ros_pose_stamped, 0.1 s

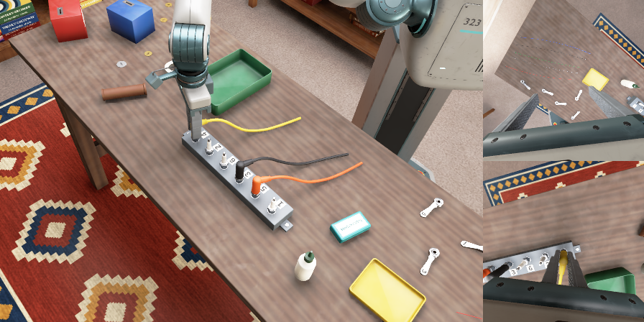R 263 -663 68, 0 0 -100, -92 -39 0, 19. L 683 -41 302, 0 0 -100, 0 -100 0, 128. Camera 947 -557 861, -60 1 -80, -4 100 5
right_pose: {position: {x: 0.2634, y: -0.6631, z: 0.0683}, orientation: {x: -0.833, y: 0.553, z: -0.001, w: 0.000}}
right_gripper: {position: 0.0188}
left_pose: {position: {x: 0.6826, y: -0.0408, z: 0.3016}, orientation: {x: -1.000, y: 0.000, z: 0.001, w: 0.002}}
left_gripper: {position: 0.1280}

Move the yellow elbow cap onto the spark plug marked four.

right_pose: {position: {x: 0.2633, y: -0.6633, z: 0.0703}, orientation: {x: -0.833, y: 0.553, z: 0.000, w: 0.000}}
right_gripper: {position: 0.0000}
left_pose: {position: {x: 0.6825, y: -0.0402, z: 0.3017}, orientation: {x: -1.000, y: 0.000, z: 0.001, w: 0.001}}
